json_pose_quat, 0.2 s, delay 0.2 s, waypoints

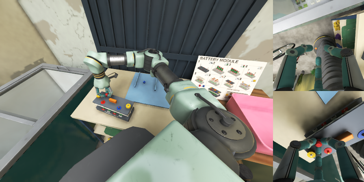R 523 -130 936, -1 0 -100, -84 54 1, 13, tips 0 -15 145, 13 7 145, -13 7 145. L 387 326 1064, -1 0 -100, 79 -61 0, 37, tips 0 27 146, 23 -13 146, -23 -13 146. Base. Head -37 47. Camera 90 -47 1393, 54 -41 -73, -60 -80 0
{"right": {"position": [0.523, -0.130, 0.936], "rotation": [0.005, 0.477, -0.879, -0.001], "gripper": 0.013, "thumb": [0.000, -0.015, 0.145], "index": [0.013, 0.007, 0.145], "middle": [-0.013, 0.007, 0.145]}, "left": {"position": [0.387, 0.326, 1.064], "rotation": [0.001, -0.897, -0.442, 0.003], "gripper": 0.037, "thumb": [0.000, 0.027, 0.146], "index": [0.023, -0.013, 0.146], "middle": [-0.023, -0.013, 0.146]}, "base": [0.000, 0.000, 0.000], "head": [-0.649, 0.819]}

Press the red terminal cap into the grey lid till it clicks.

{"right": {"position": [0.497, -0.097, 0.986], "rotation": [0.003, 0.474, -0.880, -0.002], "gripper": 0.012, "thumb": [0.000, 0.008, 0.132], "index": [-0.015, -0.010, 0.124], "middle": [0.015, -0.008, 0.124]}, "left": {"position": [0.388, 0.326, 1.064], "rotation": [0.001, -0.897, -0.442, 0.002], "gripper": 0.036, "thumb": [0.000, 0.025, 0.146], "index": [0.022, -0.013, 0.146], "middle": [-0.023, -0.012, 0.146]}, "head": [-0.647, 0.818]}
